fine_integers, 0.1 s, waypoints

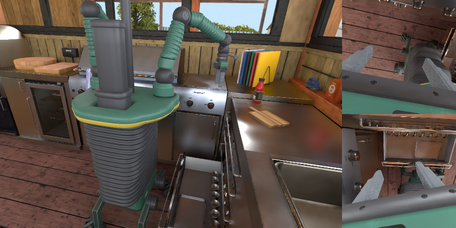R 306 -494 847, 0 1 -100, -96 -29 0, 72. L 333 302 928, 1 -1 -100, 0 -100 1, 110. Base. Camera -933 -470 1154, 89 21 -41, 24 -97 3
30638,-49392,84695,-25201,18647,76,7200,33251,30196,92821,31354,-21,90,11000,0,0,0

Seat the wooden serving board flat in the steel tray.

28968,-56425,83403,-21294,23096,-33,7200,28055,36149,92890,31421,0,-17,11000,7,22,9
